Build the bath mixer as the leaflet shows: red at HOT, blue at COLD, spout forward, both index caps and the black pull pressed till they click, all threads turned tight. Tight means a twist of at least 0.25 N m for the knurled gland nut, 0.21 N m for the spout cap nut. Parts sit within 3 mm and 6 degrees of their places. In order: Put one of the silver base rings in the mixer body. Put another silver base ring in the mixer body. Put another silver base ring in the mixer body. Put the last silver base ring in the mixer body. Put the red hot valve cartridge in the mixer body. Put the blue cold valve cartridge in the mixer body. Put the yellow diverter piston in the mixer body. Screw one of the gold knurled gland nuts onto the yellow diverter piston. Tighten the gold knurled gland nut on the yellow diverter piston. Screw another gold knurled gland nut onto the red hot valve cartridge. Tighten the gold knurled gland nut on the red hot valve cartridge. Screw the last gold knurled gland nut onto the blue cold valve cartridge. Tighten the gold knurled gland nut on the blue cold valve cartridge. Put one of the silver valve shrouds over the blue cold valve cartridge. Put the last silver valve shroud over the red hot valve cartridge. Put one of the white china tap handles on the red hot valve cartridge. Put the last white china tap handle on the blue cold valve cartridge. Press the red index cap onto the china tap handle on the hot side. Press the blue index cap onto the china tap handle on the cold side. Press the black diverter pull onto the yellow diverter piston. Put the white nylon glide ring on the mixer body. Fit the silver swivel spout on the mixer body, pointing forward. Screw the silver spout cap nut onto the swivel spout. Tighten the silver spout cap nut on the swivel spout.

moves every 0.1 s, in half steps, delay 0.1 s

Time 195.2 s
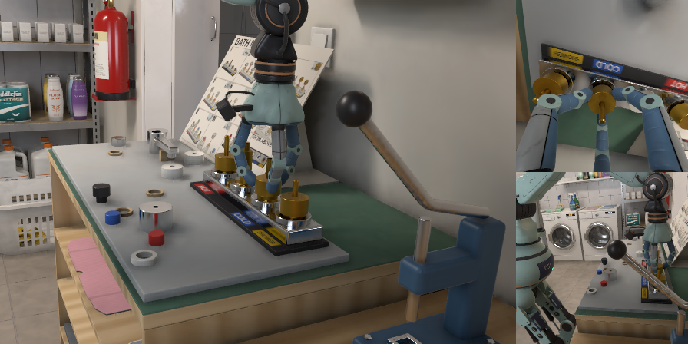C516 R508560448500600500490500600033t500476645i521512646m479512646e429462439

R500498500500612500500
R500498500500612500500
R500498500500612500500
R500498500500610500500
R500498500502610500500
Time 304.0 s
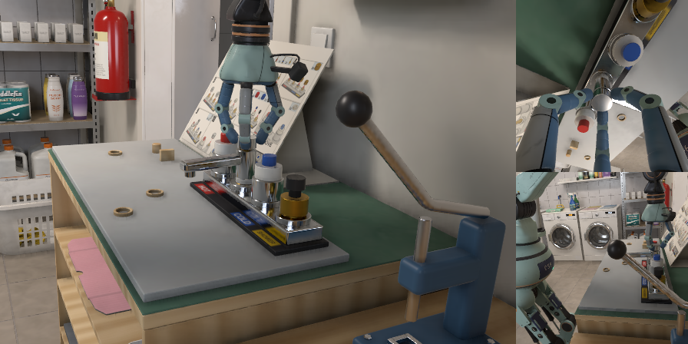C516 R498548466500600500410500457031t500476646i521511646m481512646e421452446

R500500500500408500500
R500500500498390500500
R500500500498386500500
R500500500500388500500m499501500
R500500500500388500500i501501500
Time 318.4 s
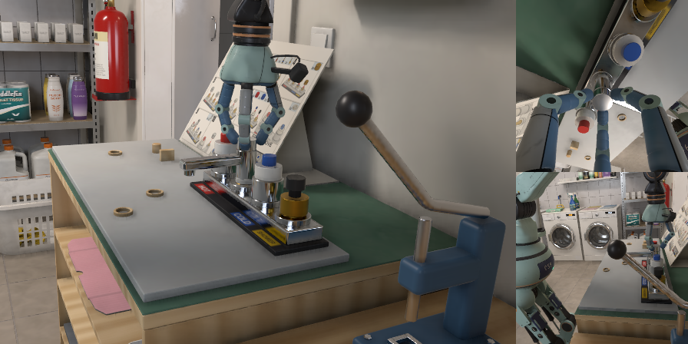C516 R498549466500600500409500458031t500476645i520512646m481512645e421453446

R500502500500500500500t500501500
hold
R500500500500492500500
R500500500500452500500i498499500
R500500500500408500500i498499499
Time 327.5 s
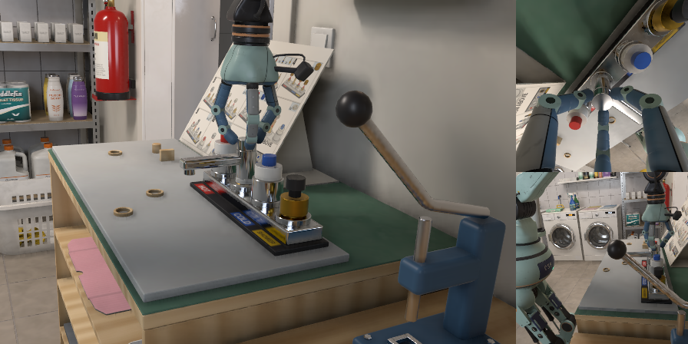C516 R498549466500600500422500438030t500477644i521510646m482513645e421452446

hold
R498474500t500501500i498499500
R496448498
R486426493
R473422485t500492502i507505501m492503501
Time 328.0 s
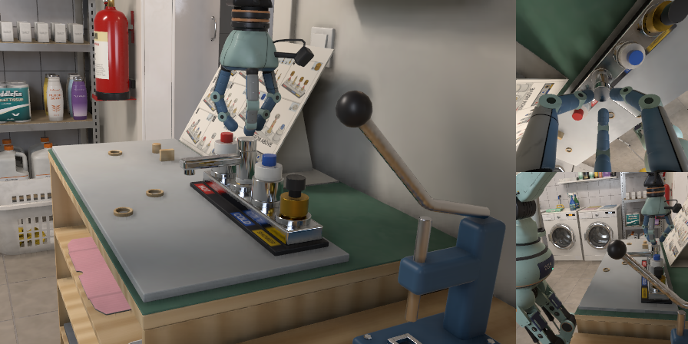C516 R497541466500600500422500438028t500478644i520510645m482513645e419450446

R457428476t500480502i517511501m482508501
R447440470t500481502i517511501m483508501
R453454474m488506501
R469468483t500495500
R486486493500500502500
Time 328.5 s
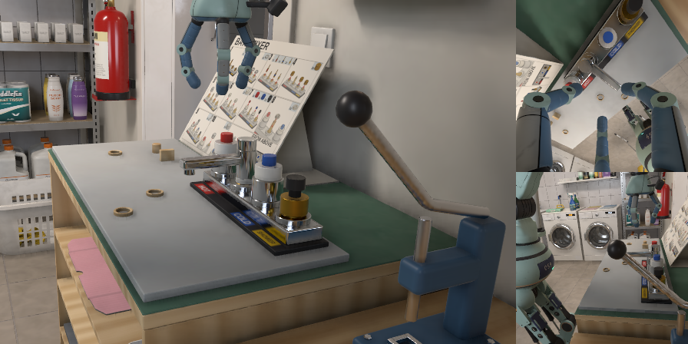C516 R486525460501600500422500438067t500458647i536520646m465521647e406436441

R496496498
Rm499500500
hold
R500502500500496500500t500505500i496498500m504497500
R500514492500474500500
R497526482500450500500t500505500i496498500m505497500
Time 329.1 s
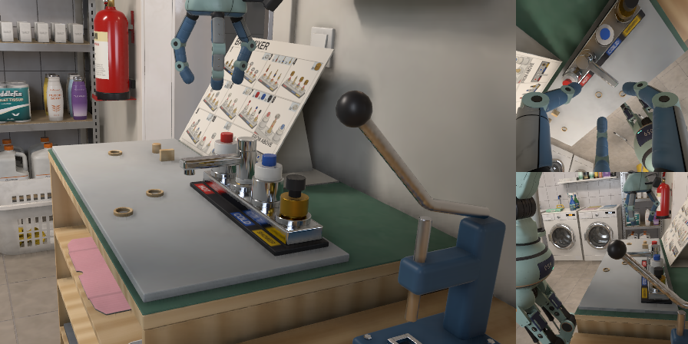C516 R485524459500600500423500437068t500458646i537521646m464521647e404434440

R495536474500428500500t500505500i496498500m505497500
R495542470500414500500t500505500i496498500m505497500
R495544470500410500500t500505500i496498500m505497500
R493544470498410500500t500505500i496498500m505497500
R493544468498410500500t500505500i496498500m505497500
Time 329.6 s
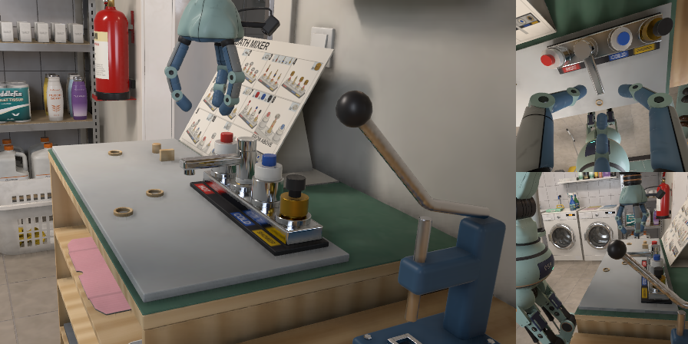C516 R484534452500600500479500402052t500466646i530518646m471517647e406435438

R495542470500412500500t500505500i496498500m505497500
R495534476500428500500t500505500i496498500m505497500
R497524482500450500500t500505500i496498500m505497500
R498512490500474500500t500504500i496497500m505497500
Rt500504500i496497500m505497500
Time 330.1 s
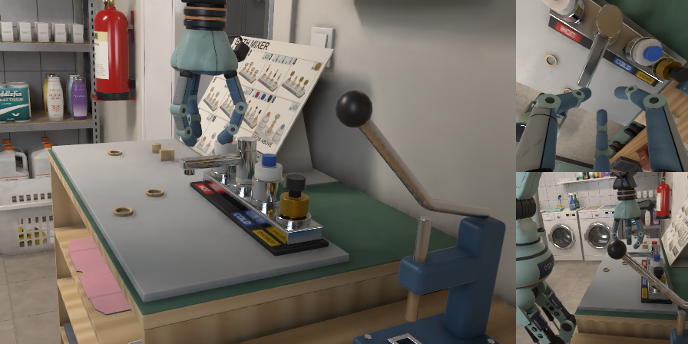C516 R482543445499600500547500412037t500474646i525515646m478512647e408436436

Rt500504500i496497500m505497500
Rt500504500i496498500m505497499
Rt500504500i496498500m505497499
Rt500504500i496498500m505497500
Rt500505500i496498500m504498500
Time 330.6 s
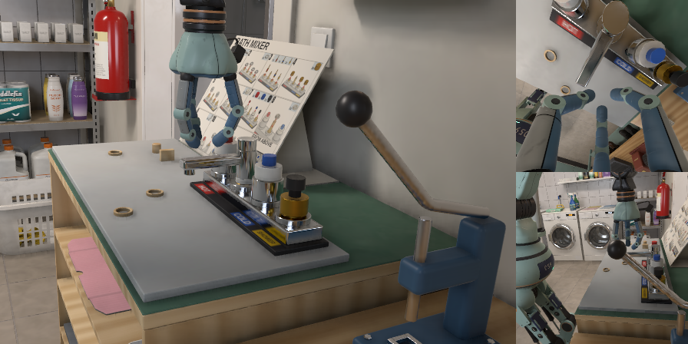C516 R482544445500600500550500414023t500480646i519511647m485508646e408436436

Rt500504500i496498500m504498500
R500502500t500505500i496498500m505497500
R500520500t500505500i496497500
R500542500t500505500i496497500m504497500
R500548502t500505500i496497500m505497500
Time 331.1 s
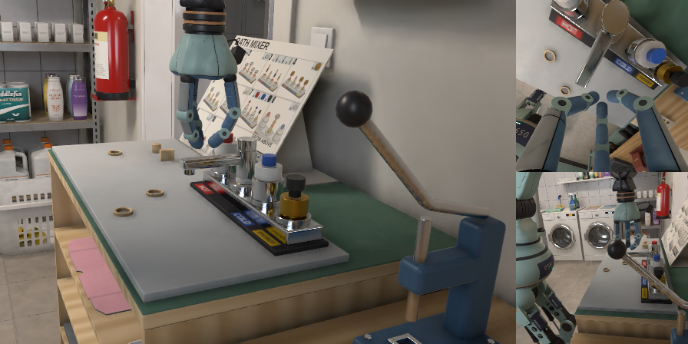C516 R482545445500600500550500413010t500488646i514508647m492505647e409437436

R500540504t500505500i495498500
R496524508500498498500t500505500i495498500
R491508514t500505500i495497500
R491500514i495497499
R494500510t500504498i496498498m505496497
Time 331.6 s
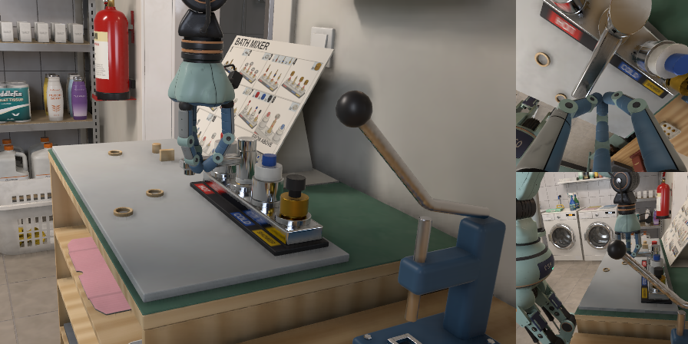C516 R481554447500600500551500414000t500493648i508505647m494504648e412440438

R494500508t500505497i495497497m506495496
R494500508t500509495i489493493m512491492
R496500508t500520487i475485480m526483478
Rt500524482i469481472m531480470
Rt500517488i476485481m524484479
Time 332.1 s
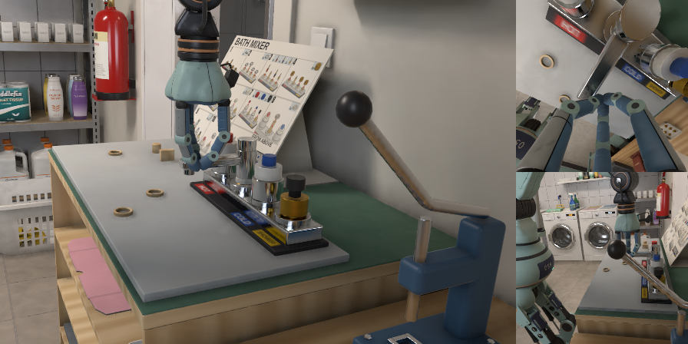C516 R480554449500600500551500414000t500496646i507505647m495506648e411439438

Rt500510493i484490489m516488487
Rt500503498i493495496m508494495
R502492494t500500499i497498498m504496497
R507480486t500500499
R509450486t500498499i499500498m501499498
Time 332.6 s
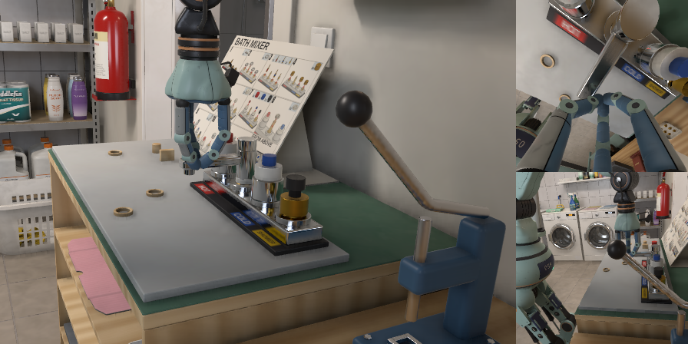C516 R480553448500600500551500414000t500494646i507505647m494505648e411439438

R504422492t500489500i507504500m492504500
R500406498t500482500i512508500m486508500
R500398500t500484501i513508501m486508500
R500416500i509505501m490505500
R500438500i504502500
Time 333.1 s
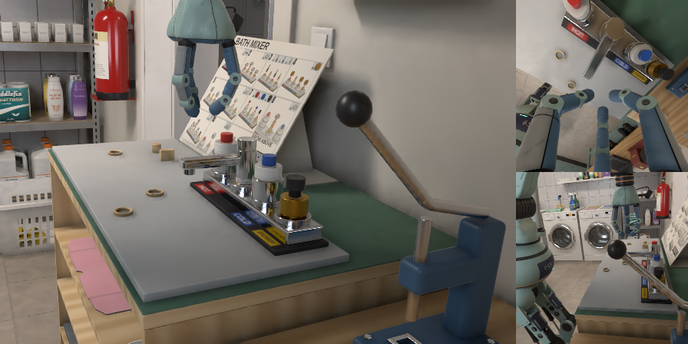C516 R481530447501600500551500414029t500477646i518512647m482512647e403432436

R500466500i501500500m498500500
Rt500501500
Rm500499500
hold
Rt500501500i499499500m501499500
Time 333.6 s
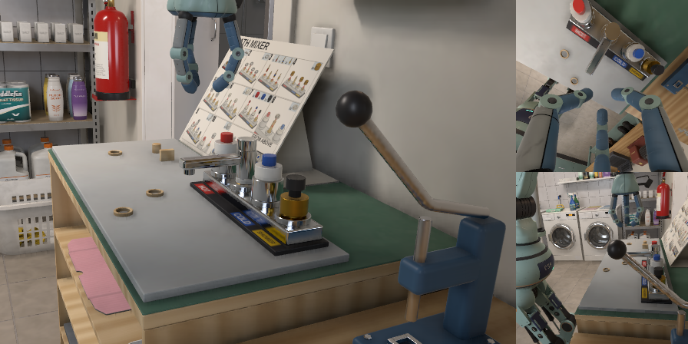C516 R481524446500600500551500414032t500476646i521513647m479512647e400430436

hold
hold
hold
hold
hold
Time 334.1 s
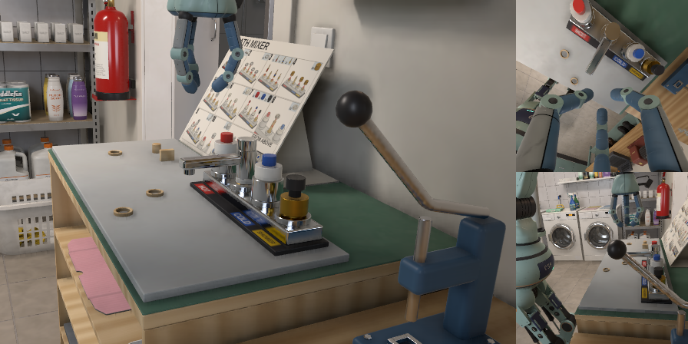C516 R481524446500600500551500414030t500477646i520512647m480512647e400430436

done
